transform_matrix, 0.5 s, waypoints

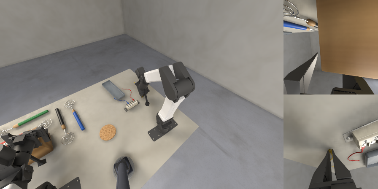R 345 -323 15, 42 -4 -91, 17 99 3, 9. L 353 300 118, 97 -12 -20, 16 96 23, 75. Camera -94 -42 642, 55 -35 -76, -53 -84 0
right matrix: -0.893 0.170 0.418 0.345 0.167 0.985 -0.043 -0.323 -0.419 0.031 -0.908 0.015; gripper: 0.009
left matrix: -0.161 0.164 0.973 0.353 0.253 0.960 -0.119 0.300 -0.954 0.227 -0.196 0.118; gripper: 0.075

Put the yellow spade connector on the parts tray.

right matrix: -0.855 0.104 0.509 0.412 0.104 0.994 -0.028 -0.317 -0.509 0.029 -0.860 0.169; gripper: 0.000
left matrix: -0.161 0.164 0.973 0.354 0.253 0.960 -0.120 0.300 -0.954 0.227 -0.196 0.118
